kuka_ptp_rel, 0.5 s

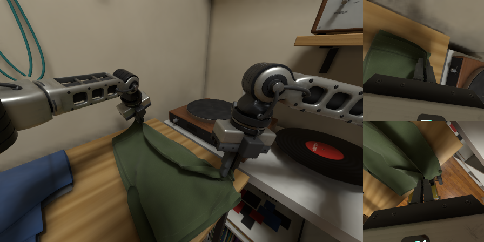R joints 99 62 -78 129 -71 93 78, 323 -184 887, 1 17 -99, -13 -98 -17, 4. L joints 102 3 -105 47 -89 65 78, 668 23 873, 48 -7 -87, 44 -84 31, 4. Torso joints 245. Base. Head -14 29. Camera 128 -22 1145, 85 -22 -48, -25 -97 0

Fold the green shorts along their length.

R: PTP_REL {A1 -3.62, A2 5.99, A3 -0.34, A4 0.31, A5 0.21, A6 -4.05, A7 -2.60}
R: GRIP(1.2)
L: PTP_REL {A1 -1.82, A2 -1.48, A3 0.40, A4 -3.04, A5 0.44, A6 -0.91, A7 2.27}
L: GRIP(5.2)
